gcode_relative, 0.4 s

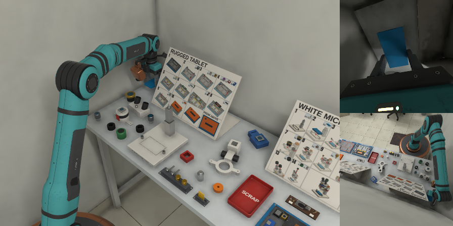R 817 389 62, 0 0 -100, 8 -100 0, 55. Base. Camera 28 -745 934, 49 61 -62, 77 -64 -3

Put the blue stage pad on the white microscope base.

G91 G1 X-60.2 Y-11.0 Z41.5 A0.0 B-0.1 C-0.5 S48.6
